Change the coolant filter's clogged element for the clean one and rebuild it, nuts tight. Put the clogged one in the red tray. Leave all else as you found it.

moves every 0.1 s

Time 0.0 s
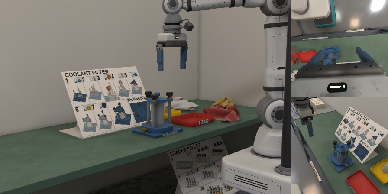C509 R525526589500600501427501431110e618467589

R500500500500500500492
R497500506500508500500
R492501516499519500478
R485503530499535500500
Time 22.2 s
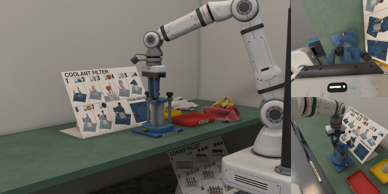C509 R508557625500600500439500580026e593472598

R501500499500441501500
R501500499500438501500
R501500499500438500500
R501500499500438501500
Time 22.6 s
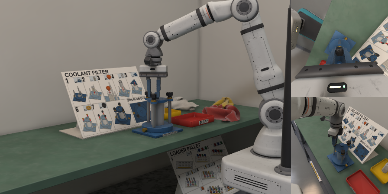C509 R508557625500600500400500507025e593472598

R501500499500438501500
R501500499500438501500
R501500499500438501500
R501500499500438501500
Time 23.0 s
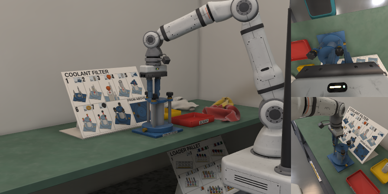C509 R508557625500600500430500428025e593472598

R501500499500438501500
R501500499500439501500
R501499499500439501500
R501499500500438500500
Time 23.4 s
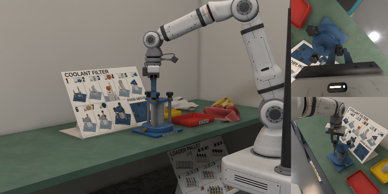C509 R508557625500600500510500400025e593472598

R501499500500438500500
R501499500500438501500
R501499500500438501500
R501499500500438501500
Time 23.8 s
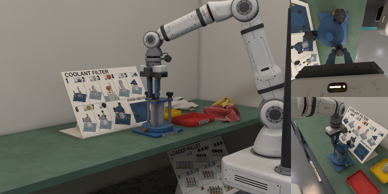C509 R508557625500600500583500444025e593472598

R501499500500438500500
R501499500500438501500
R501499500500439501500
R501499500500439501500
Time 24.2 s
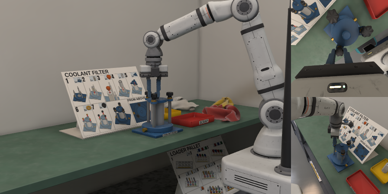C509 R508557625500600500596500527025e593472598

R501499500500438501500
R501499500500442501500
R501499500499462500500
hold
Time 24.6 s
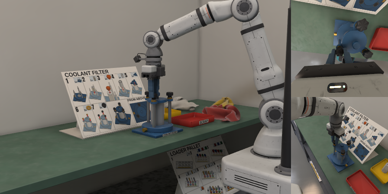C509 R508557625500600500553500585025e593472598

R501500500500497500500
hold
hold
R501500500500501500511
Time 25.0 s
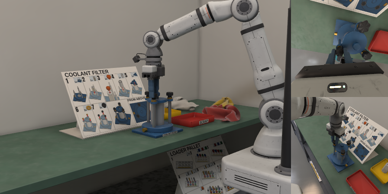C509 R508557625500600500550500587025e593472598

R501500500500505500500
R501500500500526500500
R500499500500547500500
R499499500500559500500
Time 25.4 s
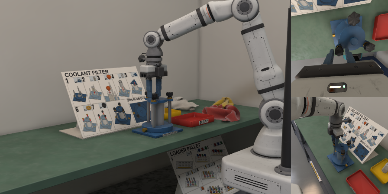C509 R508557625500600500582500557036e593472598

R500500500500562500500
R500500500500562499500
R500500500500562499500
R500500500500562499500
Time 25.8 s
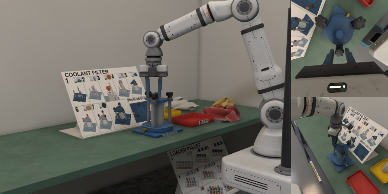C509 R508557625500600500596500473036e593472598

R500500499500562500500
R500500500500561500500
R500500500500561500500
R500500500500562499500
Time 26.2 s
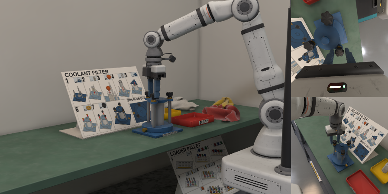C509 R508557625500600500542500409036e593471598

R500499500500562499500
R500499500500562499500
R500500500500562500500
R500500500500562500500
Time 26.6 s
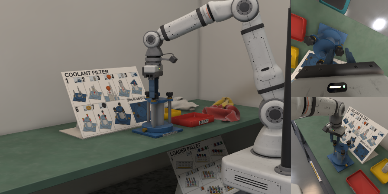C509 R508557625500600500457500410036e593472598

R500500500500561500500
R500500500499561500500
R500500500499562500500
R501500500500562499500
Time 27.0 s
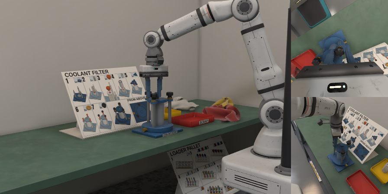C509 R508557625500600500403500474036e593472598

R501499500500562499500
R500500500500561499500
R500500500500562500500
R500500500500562500500
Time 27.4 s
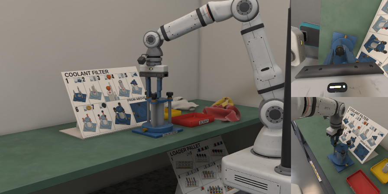C509 R508557625500600500418500557036e593472598

R500499499500558500500
R500499500500537499500
R500500500500515499500
hold
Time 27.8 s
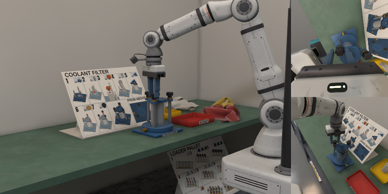C509 R508557625501600500451500587036e593472598

hold
R500500500500499501481
R500500500500495501500
R500500500500475500500
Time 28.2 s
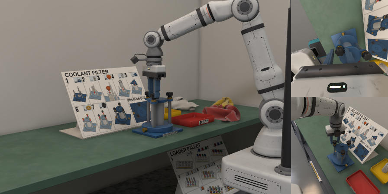C509 R508557625500600500446500584031e593471598

R500499500500453500500
R500500499500441500500
R501500499500438501500
R501500499500438501500
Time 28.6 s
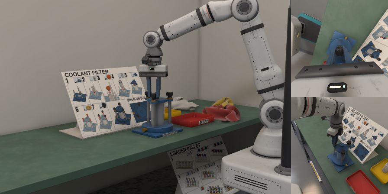C509 R508557625500600500402500518025e593472598

R501500499500438501491
R501500499500438501500
R501500499500438501500
R501500499500438501500
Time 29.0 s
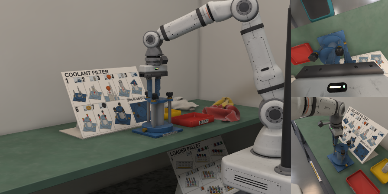C509 R508557625500600500423500436025e593472598

R501500499500438501500
R501500499499438501500
R501500499499438501500
R501500499499438501500
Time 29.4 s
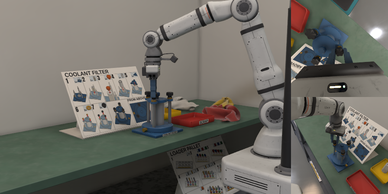C509 R508557625501600501499501400025e592472598

R501500499499439501500
R501500500499439501500
R501499500499438501500
R501499500499438501500
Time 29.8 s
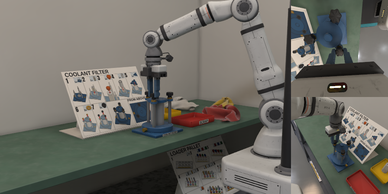C509 R508557625500600501576500435025e593472598

R501499500499438501500
R501499500499438501500
R501499500499438500500
R501499500499438500500
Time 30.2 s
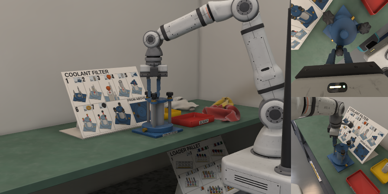C509 R508557625500600501599500516025e593472598

R501499500499438501500
R501498500499438500500
R500498500500443500500
R500498500500463500500
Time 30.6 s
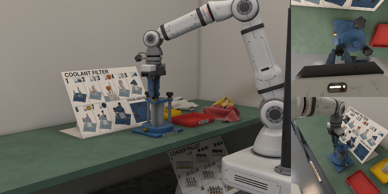C509 R508556625500600500556500583025e593472598

R500499500500485501500
R500499500500497500500
hold
R500500500500500500500
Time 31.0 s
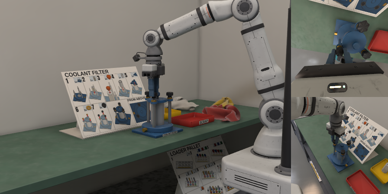C509 R508556625500600500550500586025e593472598

hold
hold
R500492500
R500485499500501500500
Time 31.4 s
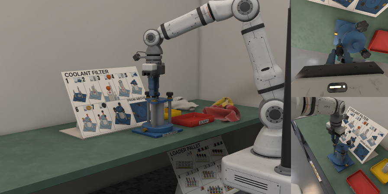C509 R508554625500600500551500586025e593471598

R499481496500506500500
R495484490500514500500
R489490476500530499500
R484496463500545499500
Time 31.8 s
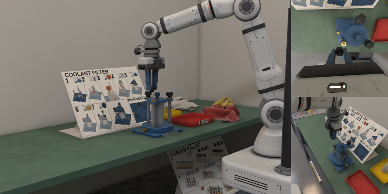C509 R505549618500600500574500567025e594471596

R483509458500555499500
R484521462500558500500
R488536471500559500500
R492545480500559500500
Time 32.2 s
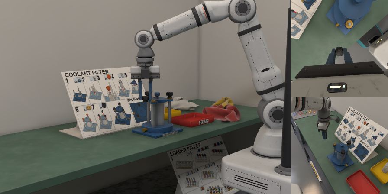C509 R499559604500600501600500493025e588473593

R496551487499560500500
R497551492499560500500
R499552495500560500500
R499551497501559499500
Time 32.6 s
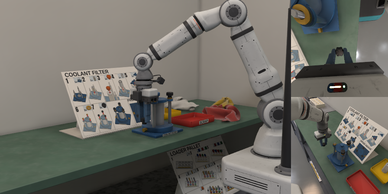C509 R498581601500600500561500421025e580476593

R500546498500552500500
R500538499500542500500
R501526500500525500500
R501515500500510500500
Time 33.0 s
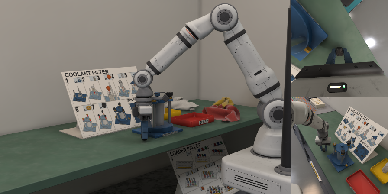C509 R497595601500600500516500401025e572480594

R500507500
R500502500
hold
hold
R500500500500500500500
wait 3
R500500500500500500513
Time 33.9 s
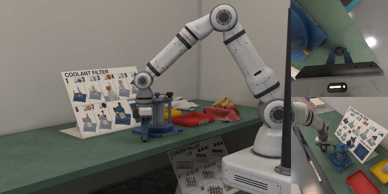C509 R498595601500600500515500401025e571481594

hold
hold
hold
hold
hold
